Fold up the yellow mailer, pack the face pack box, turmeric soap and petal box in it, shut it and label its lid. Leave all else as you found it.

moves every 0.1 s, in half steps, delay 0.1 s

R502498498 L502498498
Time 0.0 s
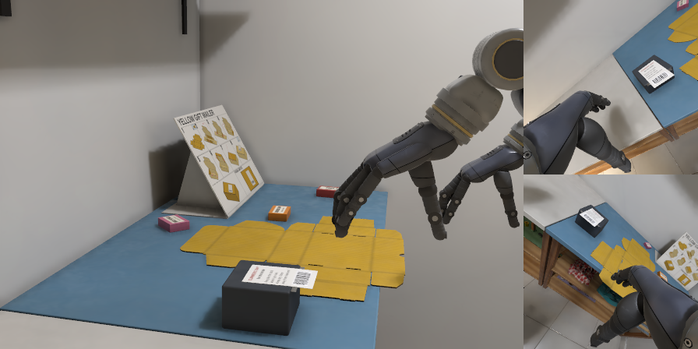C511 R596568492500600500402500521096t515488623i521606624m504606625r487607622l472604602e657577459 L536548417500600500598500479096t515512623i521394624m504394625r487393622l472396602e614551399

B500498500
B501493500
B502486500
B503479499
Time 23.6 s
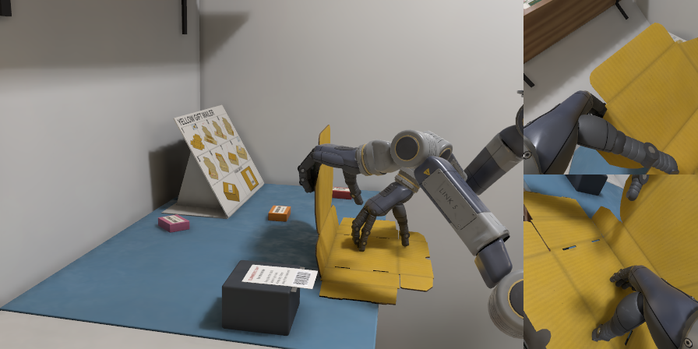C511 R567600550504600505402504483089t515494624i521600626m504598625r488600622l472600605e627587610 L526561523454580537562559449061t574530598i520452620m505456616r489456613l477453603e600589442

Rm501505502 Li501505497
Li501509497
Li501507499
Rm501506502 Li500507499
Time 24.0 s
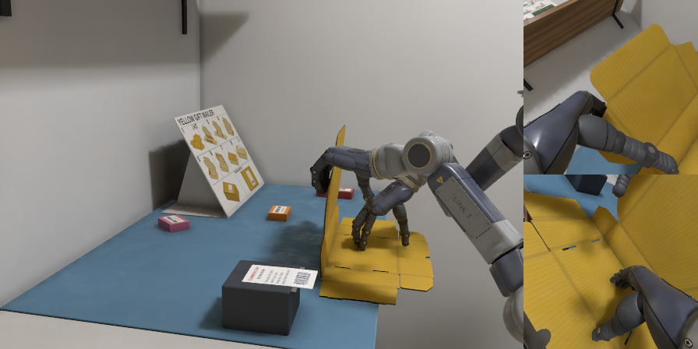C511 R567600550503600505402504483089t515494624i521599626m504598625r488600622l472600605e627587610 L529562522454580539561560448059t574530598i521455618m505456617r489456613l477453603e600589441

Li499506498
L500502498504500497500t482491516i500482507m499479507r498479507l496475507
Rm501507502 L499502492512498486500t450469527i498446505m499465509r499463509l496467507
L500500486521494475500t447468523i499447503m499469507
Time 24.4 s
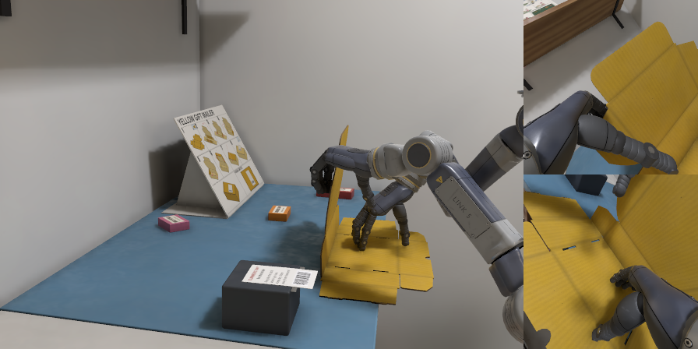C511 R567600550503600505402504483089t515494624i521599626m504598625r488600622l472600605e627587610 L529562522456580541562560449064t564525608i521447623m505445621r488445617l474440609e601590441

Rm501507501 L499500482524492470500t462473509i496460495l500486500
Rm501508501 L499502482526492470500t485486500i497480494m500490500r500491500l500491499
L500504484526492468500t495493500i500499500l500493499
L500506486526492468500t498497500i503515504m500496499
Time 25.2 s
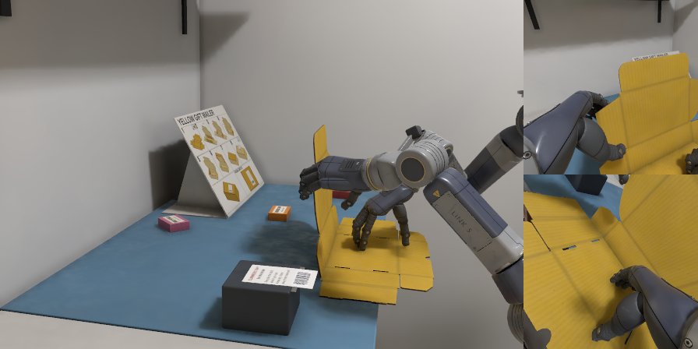C511 R567600550503600505402504483089t515494624i521599626m504598625r488600622l472600605e627587610 L531564516487572568590538477062t515491624i520413625m504415625r488416622l473413609e606594444

L505520493526494470500
L505518495524494472500e519510505
L506518497522492473500e519510505
L506522499521494475500e522514513
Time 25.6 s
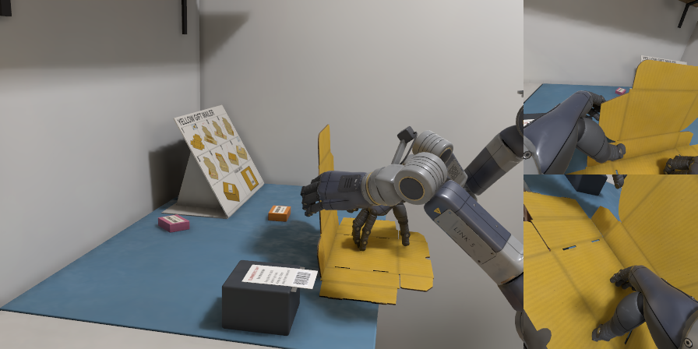C511 R567600550503600505401504483089t515494624i521599626m504599625r488600622l472600605e627587610 L532568515497560580597520488059t515491624i522418626m504416625r488416622l473413609e611597447

L508526503517496479500e529516518
L511534505512496486500i499501500
Rm501510500 L509538507505498493500
L505538509
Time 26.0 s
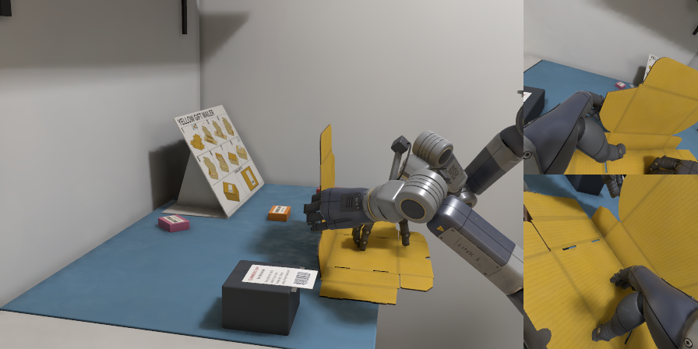C511 R567600550503600505402504483089t515494624i521599626m504599625r488600622l472600605e627587610 L535574516502550587600507493060t515491624i521416626m504416625r488416622l473413609e618601451

L504536512500502502500
L504536516501504504500
L503544522499506508500i500501499
L502550526499508518500
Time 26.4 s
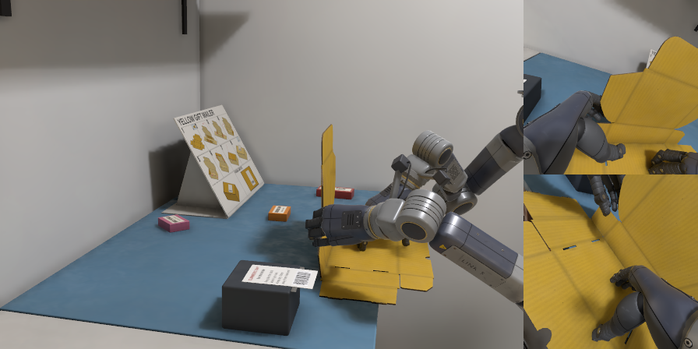C511 R567600550504600505402504483089t515494624i521599626m504599625r488600622l472600605e627587610 L535582519502549587599510492060t515490624i521416626m504416625r488416622l473413609e624603456

L503550524496508531500
Rm500510501 L503544520496506541500
Ri501500500 L502534516493504539500
L500524512493502535500i501501501
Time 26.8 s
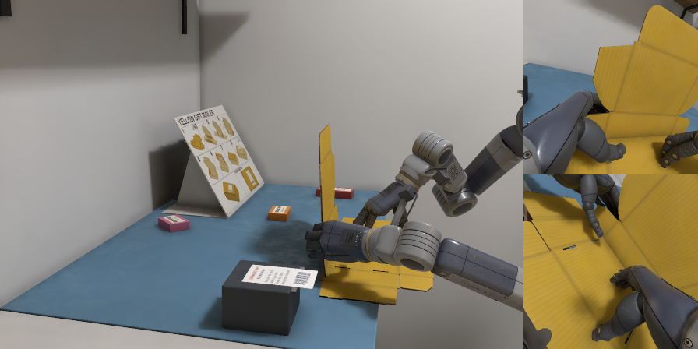C511 R567600550504600505402504483089t515494624i520599626m504599625r488600622l472600605e627587610 L535592523495551586594533486060t515490624i520416625m504416625r488415622l473413609e633606463

L499524510494502527500
R500518502499498492500m501511501 L499526508495502519500
R495504509496494503500 L499522506497500510500
R490486518492492513500m501511501 L499520504
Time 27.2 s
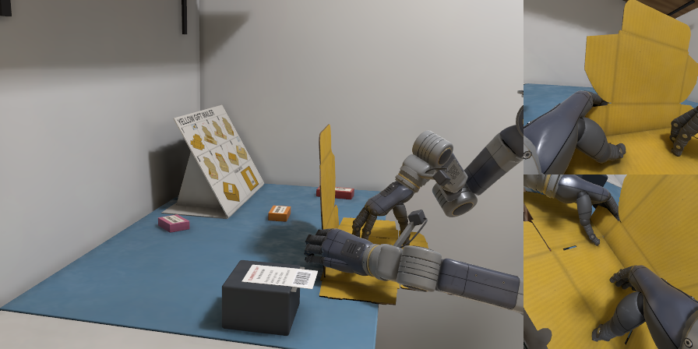C511 R567600551503600504402503482090t515494624i521599626m504600626r488600622l472600605e629587611 L534597524486552584586548485058t518489624i521416625m504416625r488415622l473413609e636606465

R485468522489490522500m500502500e538506523 L499518504t495503500i501502500
R487460522489490524500m500492500e537504521 Lt491504500
R494474513494494515500m500491499 Lt489505500
R499492504m500493499 L503512506498500502500t488506500
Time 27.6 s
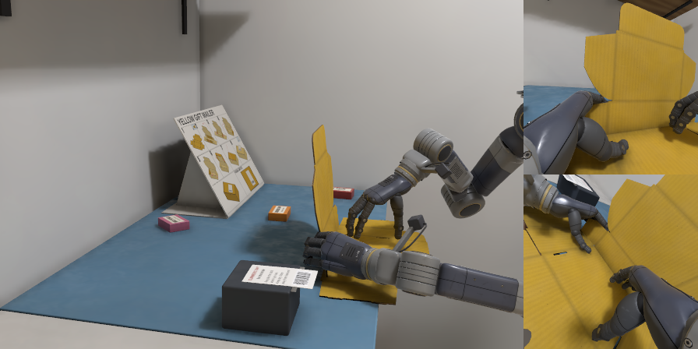C511 R564593555487599497404487476092t515494625i521599626m504604626r488600622l472600605e637589614 L534598524486552584586548484057t522487624i522415625m504416625r488415622l473413609e636606465

Lt486507500
Lt485508500i499503501
L501514506t483508499i499503500r499499500
L501520506t482509499
L501524504t481510498
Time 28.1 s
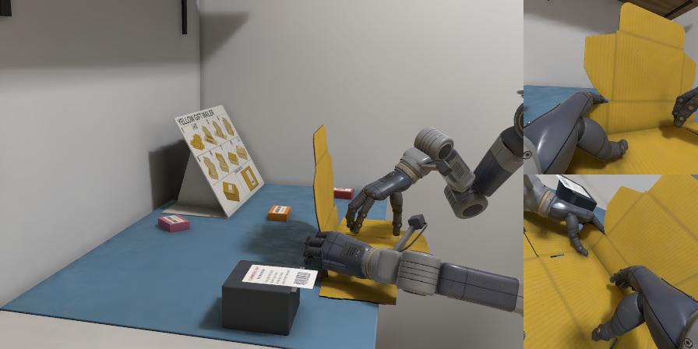C511 R564593555486599496404486476090t515494625i521599626m504600625r488600622l472600605e637589614 L534598524486552584586548485056t521487625i521415625m504416625r487415622l473413609e636606465

L501526506t480511498
Lt478512498i499503501
Lt476513498i499504501
L499524506t475514497r501501500
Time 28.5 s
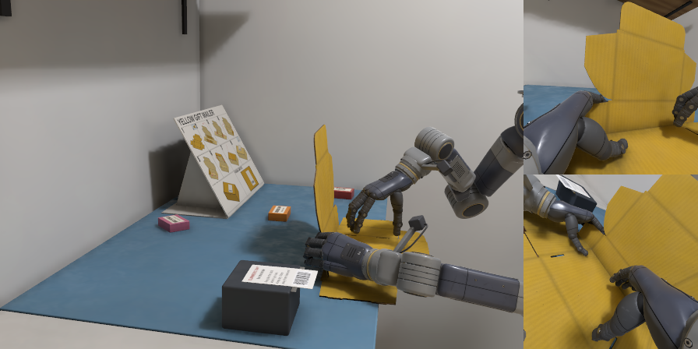C511 R564593555486599496404486476090t515494625i521599626m504600625r488600622l472600605e637589614 L534598524486552584586548485056t522485624i521414625m504416625r487415622l473413609e636606466

Lt474515496
Lt472516496i499505500
Lt471517496i499506500
L497526507t482510499i500502500l500503500 B499500500
L493526507t491501500m500501501r500501500l500504500 B497500500
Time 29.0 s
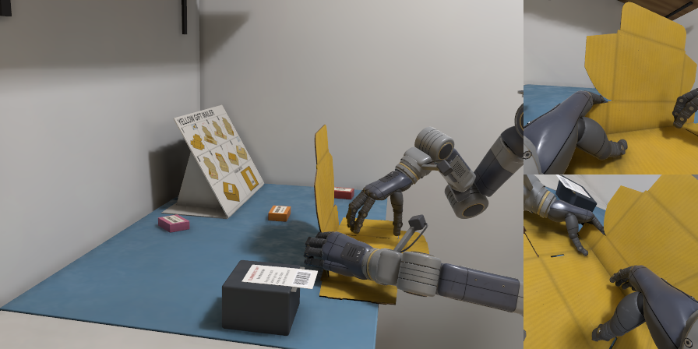C511 R564593555486599496404486476090t515494625i521599626m504600625r488600622l472600605e637589614 L534598524486552585587548485055t521486625i521416626m504416625r488415622l473414609e636606465

L489526508t494497499i500502500m500502500 B496500500
L487524510t493500500i500502500m500501500 B494500500
L483520510t492503500 B492500500
L483518510t491506500i499502500 B491500500
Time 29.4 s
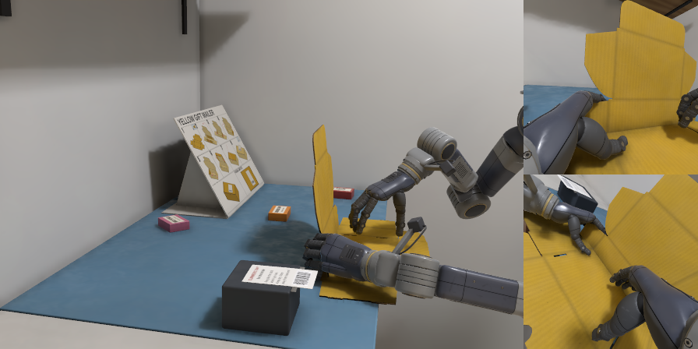C511 R566593554487599496404486476090t515494625i521599626m504600625r488600622l472600605e640589614 L534599524486553584586548484052t525482624i522412625m504417625r488416622l473417609e636606463

L481518511t491507500m500499500 B489500500
L477518511 B488499500
L477516511t491508501i499503501 B487499500
L475516512 B486500500
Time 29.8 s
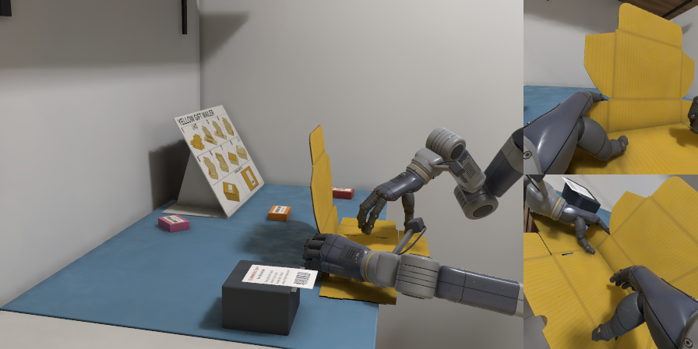C511 R571593553486599497404486476090t515494625i521599626m504600625r488600622l472600605e645589613 L534599524486553584586549484054t524482623i522411625m504416625r488416622l473417609e635605458

L473518512 B485500500
L473518512i499504500 B485500499
L471518512 B485500500
L471518512 B484499500
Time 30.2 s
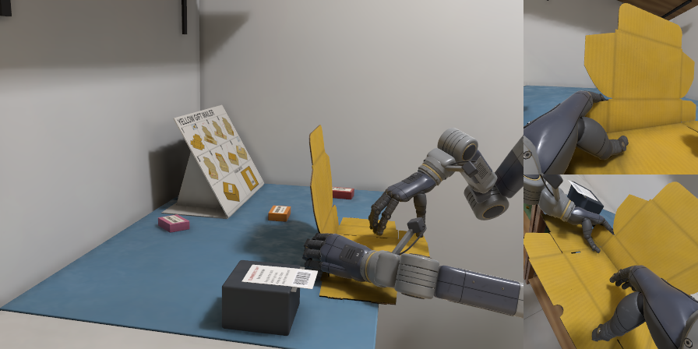C511 R578593552486599497404486476090t515494625i521599626m504600625r488600622l472600605e651589611 L534599524486552584586549484054t525482624i522411625m504416625r488416622l473417609e634603453

L469516512t490508501 B484499500
L471516512i499503501 B484500500
L472518514 B485500500
L473518512 B485500500
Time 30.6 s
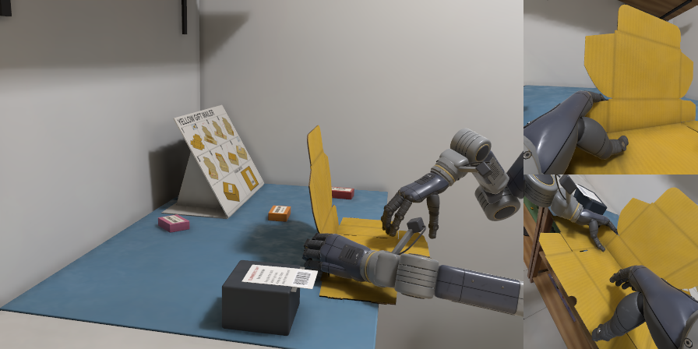C511 R585593550486599497404486476090t515494625i521599626m504600625r488600622l472600605e658589610 L534599524486552584586548484055t525482624i522410625m504416625r488416622l473417609e634600450

L475518512t490508500 B486500500
L477518511 B487499500
L479518511 B488499500
L481518511 B489500500
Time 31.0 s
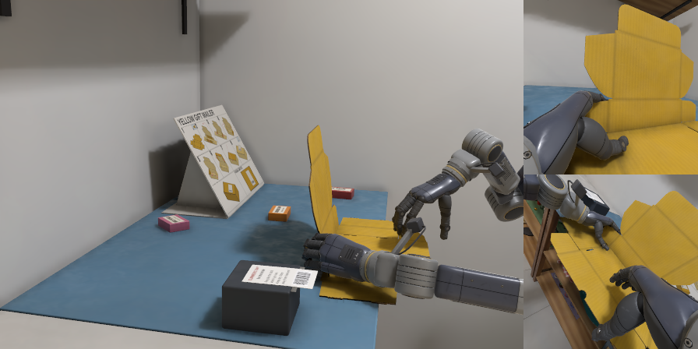C511 R591593549486599497404486476090t515494625i521599626m504600625r488600622l472600605e664589608 L533599524486552584586549484055t525483624i522410625m504416625r488416622l473417609e634598449

L485518510 B490500499
L487518508e488494502 B492500499
L491518509 B494500500
L495518509 B495500500
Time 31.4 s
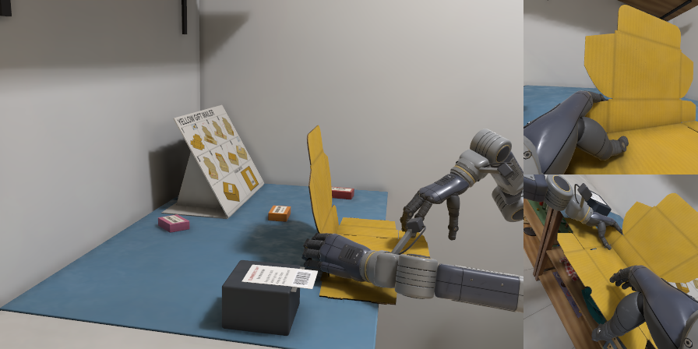C511 R594593548486599497404486476090t515494625i521599626m504600625r488600622l472600605e668589607 L533599524486552584586549484055t525483624i522410625m504416625r488416622l473417609e633596448

L497518507 B497500500
hold
L503520506
L503524506
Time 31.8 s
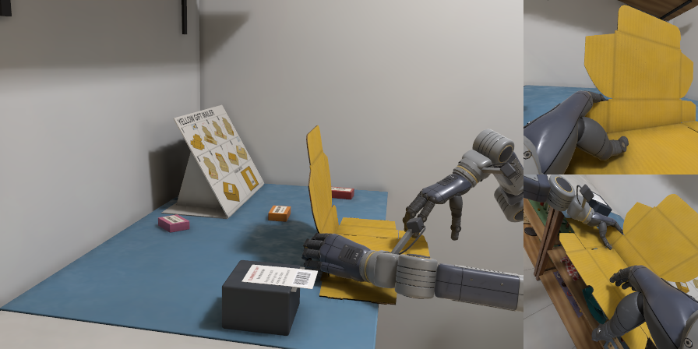C511 R595593548486599497404486476090t515494625i521599626m504600625r488600622l472600605e669589607 L533599524486552584586549484055t525483624i522410625m504416625r488416622l473417609e633595448

L505528505
L505528505
L505530507
L505530507
L505532507
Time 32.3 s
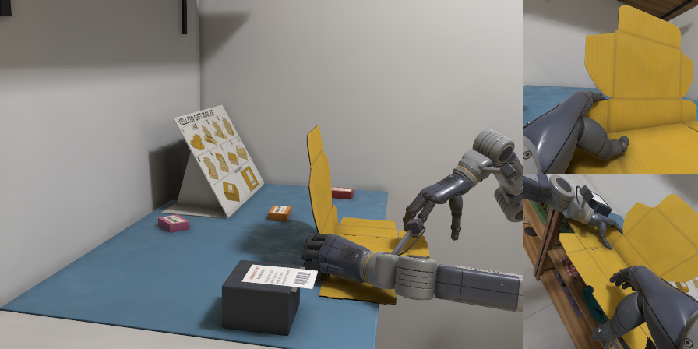C511 R595593548486599497404486476090t515494625i521599626m504600625r488600622l472600605e669589607 L533599524486552584586549484055t527483623i523409625m504416625r488416622l473417609e633595448

hold
hold
R491500477496500515500
R481500454492500529500
R480500442491500534500
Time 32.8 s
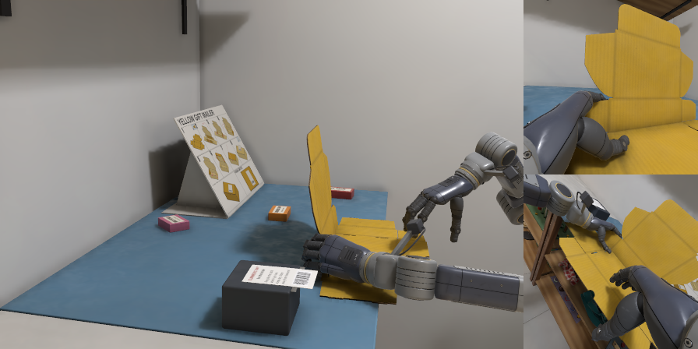C511 R593593543476597494406475476090t515494625i521599626m504600625r488600622l472600605e671592604 L533599524486552584586549484055t527482623i523408625m504416625r488416622l473417609e633596448

R478500443491500536500
R479502449491500536500e545532459
R482504458491500536500e555530462
R488510475492500531500
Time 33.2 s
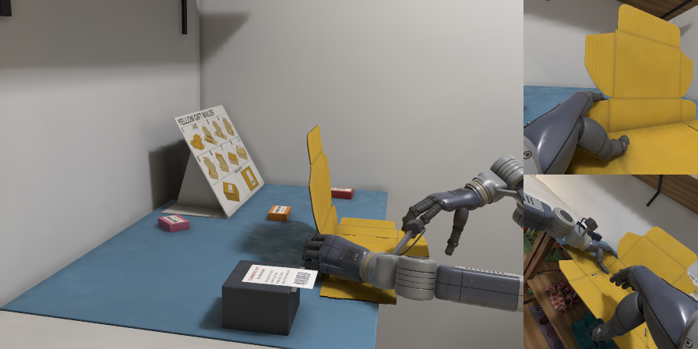C511 R588593531451586488417449479090t515494625i521599626m504600625r488600622l472600605e681600595 L533599524486552584586549484055t527482623i523408625m504416625r488416622l473417609e633596448

R493516493494500527500
R494528503493500523500
R493538505494500517500
R482530505497498508500
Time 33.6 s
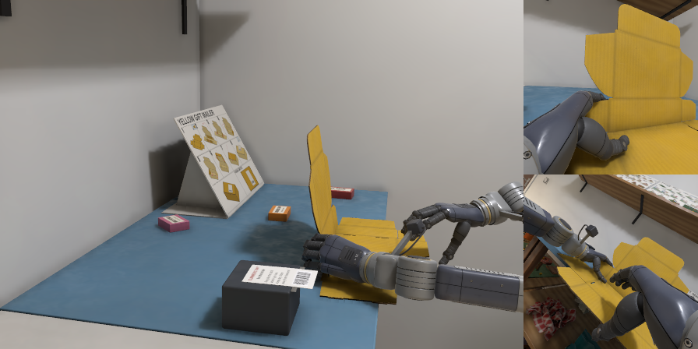C511 R586598531436575484427434482090t515494625i521599626m504600625r488600622l472600605e695602591 L533599524486552584586549484055t527482623i523408625m504416625r488416622l473417609e633596448

R468516503 L503532508
R460506502500500500500
R462500503
R476482503
